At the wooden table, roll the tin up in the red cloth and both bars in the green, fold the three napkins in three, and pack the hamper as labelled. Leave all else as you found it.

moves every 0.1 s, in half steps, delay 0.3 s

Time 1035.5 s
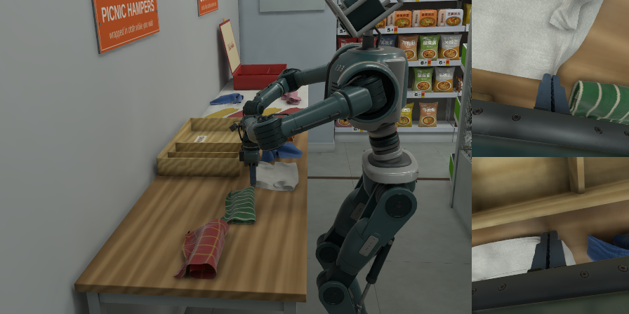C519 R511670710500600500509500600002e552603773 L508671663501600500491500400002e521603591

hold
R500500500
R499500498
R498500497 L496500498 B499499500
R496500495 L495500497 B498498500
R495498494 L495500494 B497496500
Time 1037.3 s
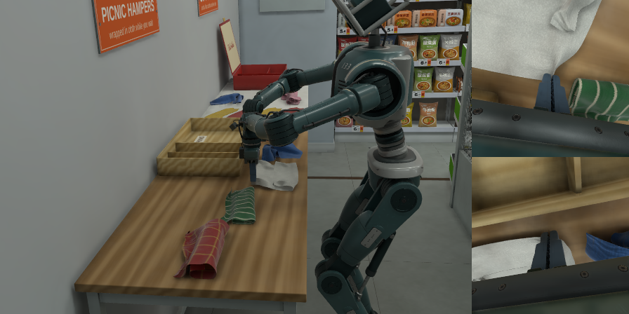C519 R511670710501600500509500600002e553604772 L508670663501600500491500400002e530602593

R477500475 L477500475 B490486500
R475500474 L477500475 B490486500
R477500475 L477500475 B490485500
R477500475e484492470 L477500475 B490486500
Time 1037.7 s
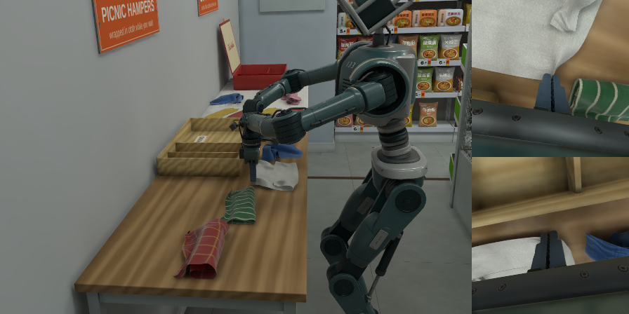C519 R511670710501600500509500600002e554604771 L508670663501600500491500400002e536601595

R477500475 L476500476 B490486500
R477500475 L479500476 B491487500
R479500476 L479500476 B491487500
R478500479 L479500476 B491487500
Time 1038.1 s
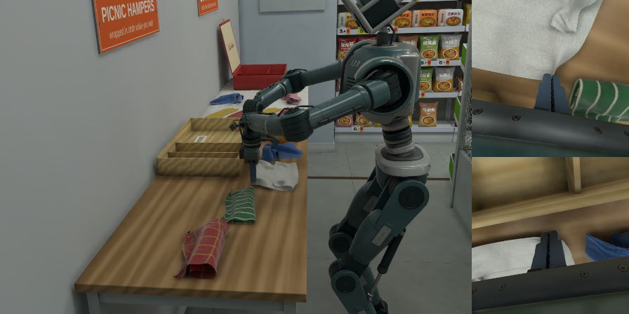C519 R511670710501600500509500600002e556603770 L508670663501600500491500400002e542600598

R481500479 L481500479 B492488500
R484500480 L482500481 B493489500
R484502482 L484502482 B493490500
R485500484 L486500483 B493491500
